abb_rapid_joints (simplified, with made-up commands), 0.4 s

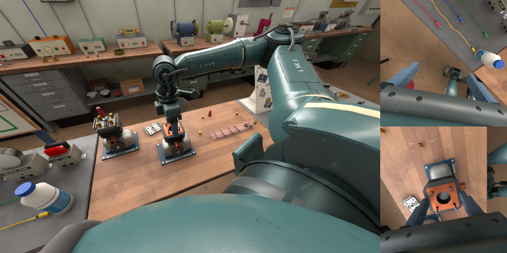R joints 111 55 -111 118 -81 81 -11, 399 -223 152, 0 1 -100, -94 33 0, 71. L joints 122 76 -103 106 -77 105 -137, 391 391 259, -1 0 -100, 21 -98 0, 110. Torso joints 262. Base. Head -40 45. Camera 91 -52 497, 54 -46 -71, -64 -77 0
T_ROB_R: MoveAbsJ [110.5,54.8,-110.9,117.7,-81.1,81.0,-10.7], v10, fine, tool0;
T_ROB_R: g_MoveTo 71.4;
T_ROB_L: MoveAbsJ [121.6,75.6,-103.3,106.1,-77.3,104.8,-136.7], v10, fine, tool0;
T_ROB_L: g_MoveTo 110.0;
Set_torso [262.3];
Set_base [0.0,0.0,0.0];
Set_head [-40.1,45.0];

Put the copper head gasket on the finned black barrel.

T_ROB_R: MoveAbsJ [112.4,54.7,-111.1,117.5,-79.5,81.8,-10.8], v20, fine, tool0;
T_ROB_R: g_MoveTo 71.7;
T_ROB_L: MoveAbsJ [121.5,75.6,-103.3,106.2,-77.4,104.6,-136.8], v10, fine, tool0;
Set_torso [263.4];
